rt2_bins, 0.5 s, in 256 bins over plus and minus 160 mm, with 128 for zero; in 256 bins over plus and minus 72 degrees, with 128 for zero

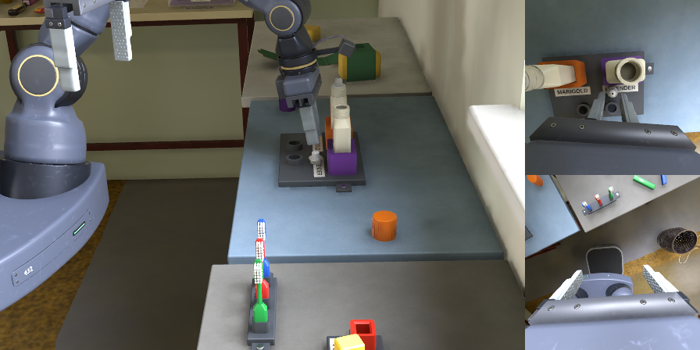R 376 -127 341, 0 0 -100, 0 -100 0, 110. L 483 371 69, 18 3 -98, 17 -98 0, 27. Camera 906 -938 625, -34 84 -42, 93 35 -4

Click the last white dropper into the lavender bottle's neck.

0 128 128 128 128 128 128 0 128 128 120 128 128 128 192
